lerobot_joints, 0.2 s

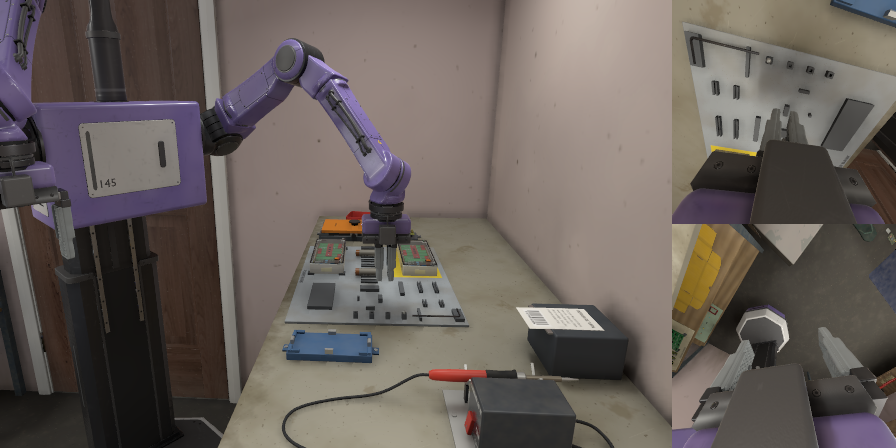R joints 169 -16 -13 121 40 -63 -8, 415 -280 229, 0 0 -100, 0 -100 0, 94. L joints 129 14 3 85 -3 -53 -30, 563 310 76, 0 1 -100, -73 -68 0, 12. Torso joints 749. Base. Camera 1125 -410 439, -67 69 -27, 72 70 -1
{"right_j1.pos": 169.3, "right_j2.pos": -16.4, "right_j3.pos": -13.3, "right_j4.pos": 121.5, "right_j5.pos": 39.8, "right_j6.pos": -62.8, "right_j7.pos": -7.7, "right_grip.pos": 100, "left_j1.pos": 129.4, "left_j2.pos": 13.9, "left_j3.pos": 3.5, "left_j4.pos": 85.1, "left_j5.pos": -2.8, "left_j6.pos": -52.7, "left_j7.pos": -29.6, "left_grip.pos": 13, "t1.pos": 748.9, "forward.pos": 0.0, "left.pos": 0.0, "turn_left.pos": 0.0}

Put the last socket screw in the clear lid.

{"right_j1.pos": 169.2, "right_j2.pos": -16.4, "right_j3.pos": -13.3, "right_j4.pos": 121.4, "right_j5.pos": 39.8, "right_j6.pos": -62.8, "right_j7.pos": -7.6, "right_grip.pos": 100, "left_j1.pos": 124.2, "left_j2.pos": 7.8, "left_j3.pos": 0.5, "left_j4.pos": 75.0, "left_j5.pos": 8.7, "left_j6.pos": -57.6, "left_j7.pos": -6.4, "left_grip.pos": 13, "t1.pos": 748.9, "forward.pos": 0.0, "left.pos": 0.0, "turn_left.pos": 0.0}
